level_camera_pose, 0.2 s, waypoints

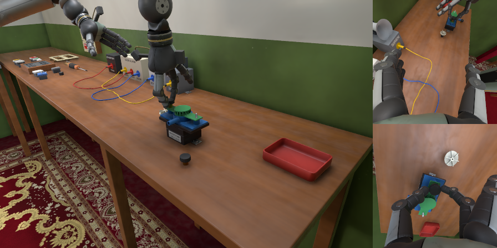R -59 234 637, 5 99 9, 39 -10 91, 24, tips 0 -22 145, 23 101 130, 0 20 147, -23 103 129. L -284 145 925, 63 59 -50, -56 -9 -82, 126, tips 0 76 145, 23 -74 147, 0 -74 147, -23 -74 147. Base. Camera 335, -2 44 90, 100 5 0
R485559409505599509539490591024t500500500i500500500m500500500r500500500 L429536481563559450444491418126t500500500i500500500m500500500r500500500 B500500500

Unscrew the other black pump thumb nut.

R485558409504599509540490591021t500504500i500501499m500501500
